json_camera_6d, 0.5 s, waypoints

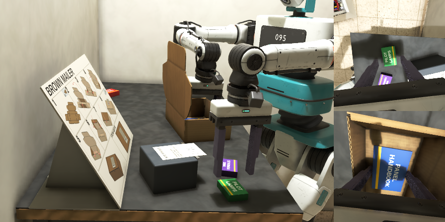R 103 43 1236, -13 90 41, -96 -1 -27, 105. L 156 137 817, -5 95 30, -97 3 -24, 70. Camera 1282, 4 -95 -30
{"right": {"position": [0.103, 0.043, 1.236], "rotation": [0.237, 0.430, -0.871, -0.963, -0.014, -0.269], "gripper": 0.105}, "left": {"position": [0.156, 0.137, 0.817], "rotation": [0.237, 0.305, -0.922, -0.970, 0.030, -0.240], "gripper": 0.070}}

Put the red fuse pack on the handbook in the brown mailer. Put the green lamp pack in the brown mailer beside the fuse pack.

{"right": {"position": [0.104, 0.043, 1.236], "rotation": [0.237, 0.430, -0.871, -0.963, -0.013, -0.269], "gripper": 0.120}, "left": {"position": [0.156, 0.137, 0.818], "rotation": [0.239, 0.304, -0.922, -0.970, 0.032, -0.240], "gripper": 0.070}}
